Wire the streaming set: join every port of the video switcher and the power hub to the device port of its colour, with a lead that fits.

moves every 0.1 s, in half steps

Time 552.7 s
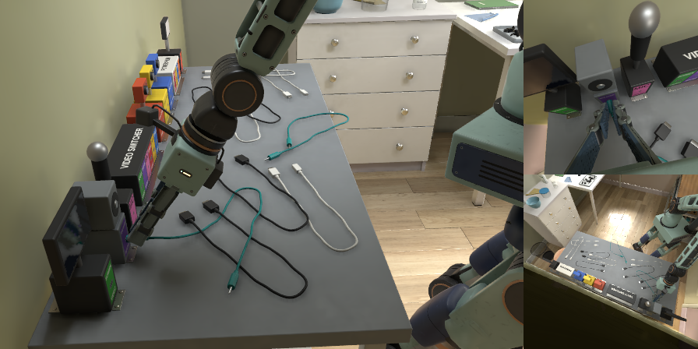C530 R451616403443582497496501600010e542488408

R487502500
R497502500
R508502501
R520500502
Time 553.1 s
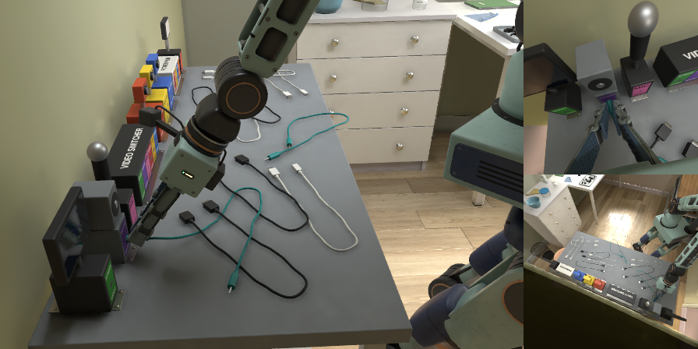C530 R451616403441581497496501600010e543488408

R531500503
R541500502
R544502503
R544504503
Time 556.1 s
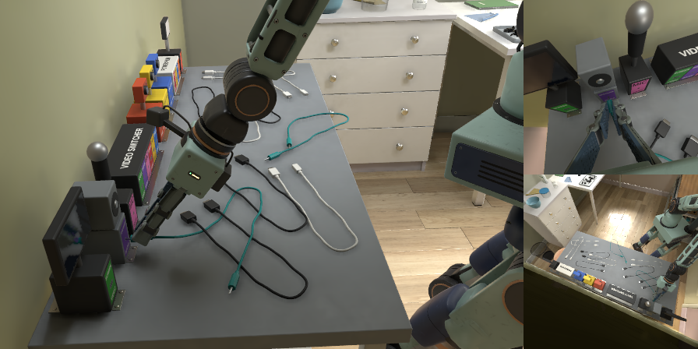C530 R452616402440580498498501600010e544488406

hold
hold
R486500499
R483500498
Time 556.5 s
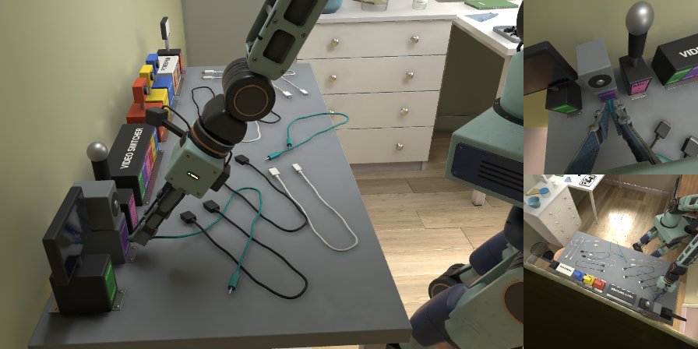C530 R452616402440580498498501600010e544488406

hold
R484500500
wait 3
R482500500
R479500499
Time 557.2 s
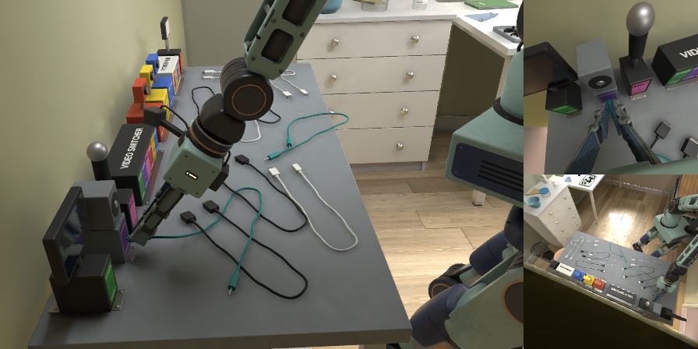C530 R452616402440580498498501600010e544488406

hold
R479500499
R479500499
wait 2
R476500499
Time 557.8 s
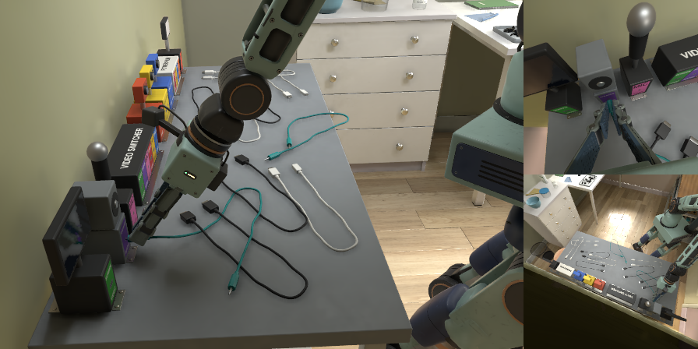C530 R451616402441581498498501600010e543488406

R472500500
hold
hold
hold
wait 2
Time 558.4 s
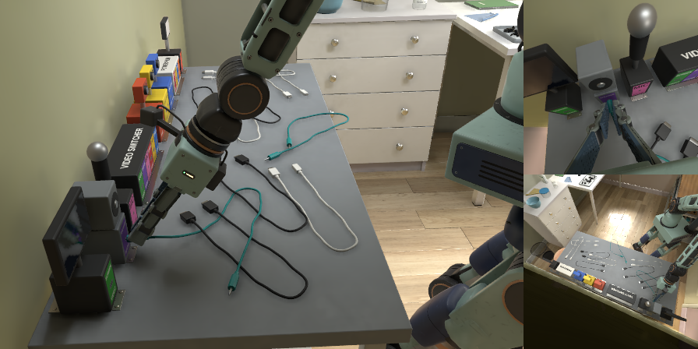C530 R451616402441581498498501600010e543488406

R470500499
R467500498
R467500498
hold
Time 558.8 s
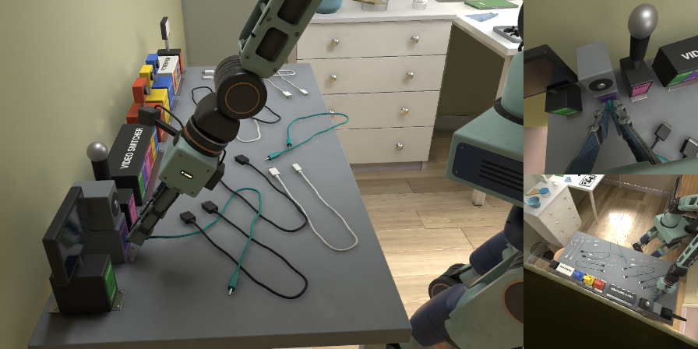C530 R451616402442581498498500600010e543489406

hold
hold
hold
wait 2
R484500500
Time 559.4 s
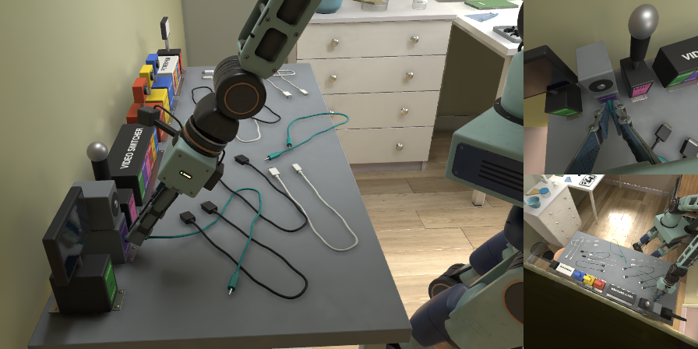C530 R450616402441581498498500600010e543489406

R497500500
R501500502
R503500500
hold
hold
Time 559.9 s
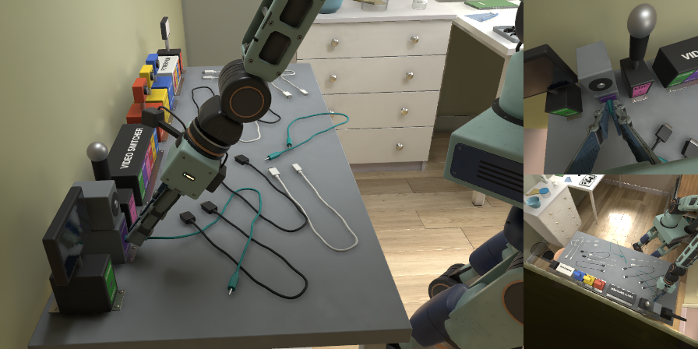C530 R450616402439579498498501600010e543488406

hold
R500498500500500500510
R498498501500500500507
hold
hold
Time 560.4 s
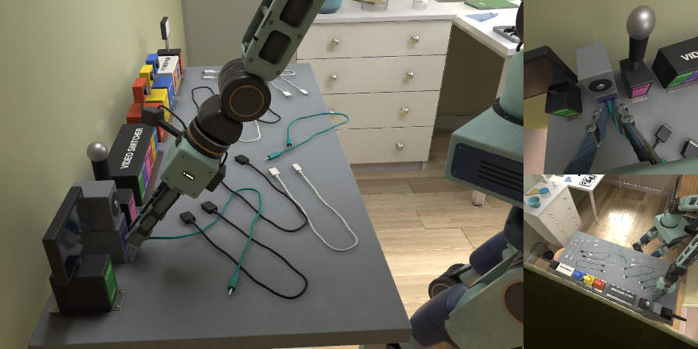C530 R450616403439579498498501600017e543488406

hold
hold
hold
R507488499
R516474500
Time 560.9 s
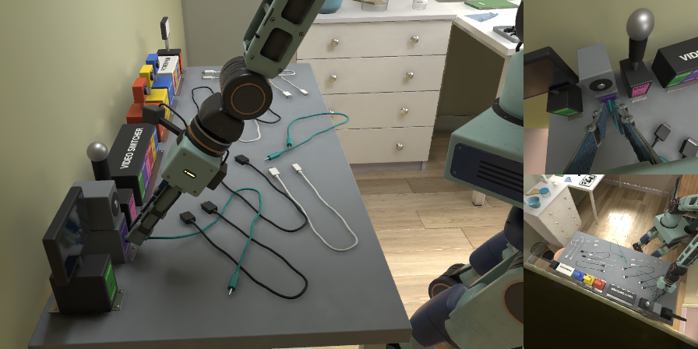C530 R451614402439579498498501600017e544487406

R527454504500506500500
R532448507502514499503
R529460510500524497500
R522482513500532497504
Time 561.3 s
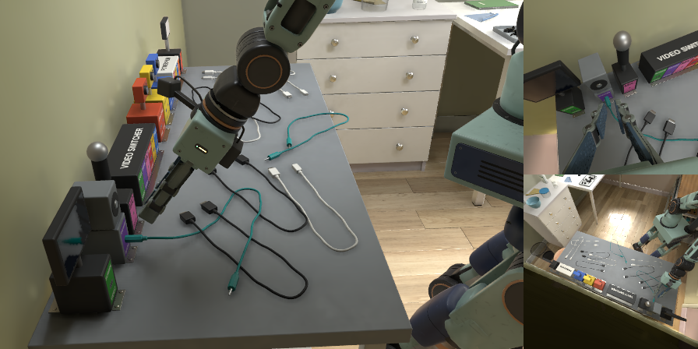C530 R458605404440580506511501599021e554481400

R512494514502536499500
R509500514502536499500
R509502514502536499500
R507504515502536499504
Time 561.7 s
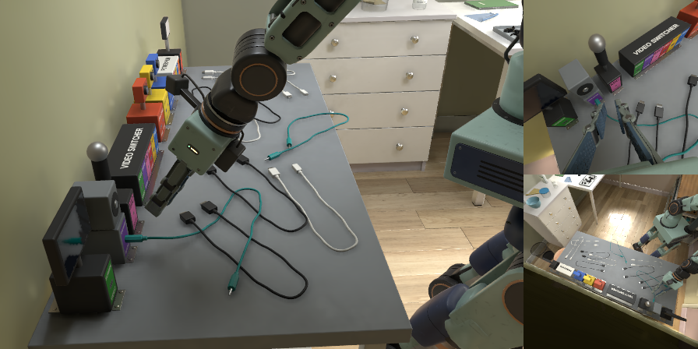C530 R460605407445581522537500593023e560487381

R507502512500536500500
R507502515500536500500
R507504515502536499500
R510504515500536497503
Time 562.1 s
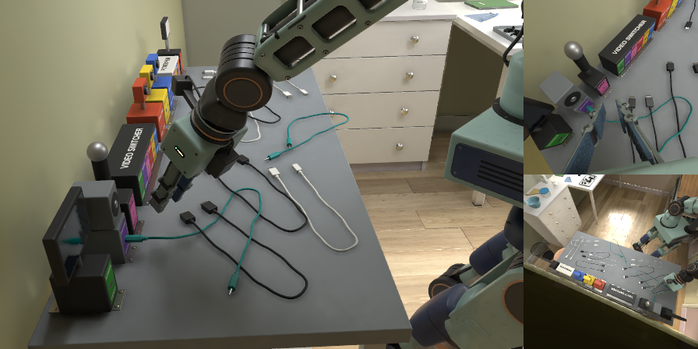C530 R461606410454581535561500579027e564498367

R511506517499536498500
R512510521500536500500
R515522527500532500500
R520532533500526500500
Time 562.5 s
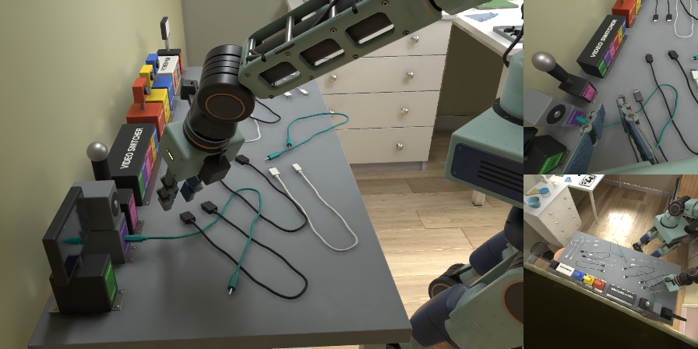C530 R465609415464582545579501561028e563508361

R520534533500516500500
R514526523
R507514512
hold
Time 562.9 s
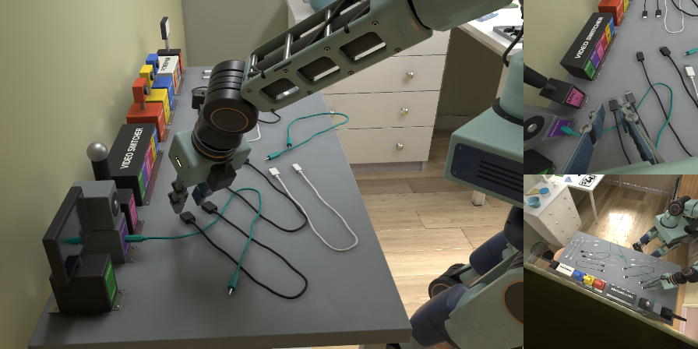C530 R467614420466582547582501558028e561512361

hold
hold
hold
R510496502493504495497
R518496506488506492500
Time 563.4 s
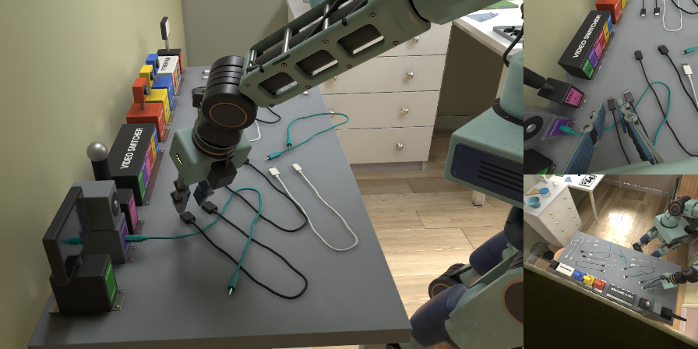C530 R468613420469584544583501556025e561510362

R516512507489506493500
R509530505493504495500
R498534504
R487526506
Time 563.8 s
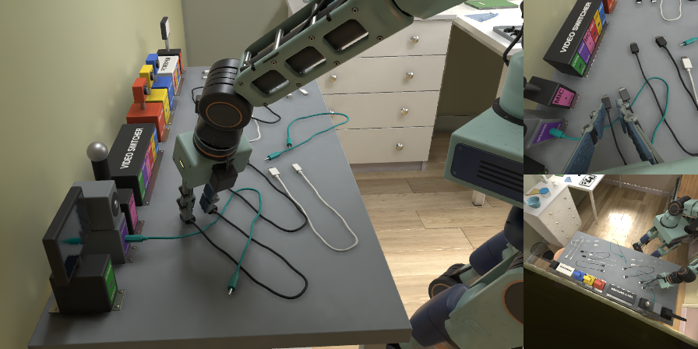C530 R469619421473587542584500554025e557509365

R480514507
R478506508
R487510506498500501500
R494516502
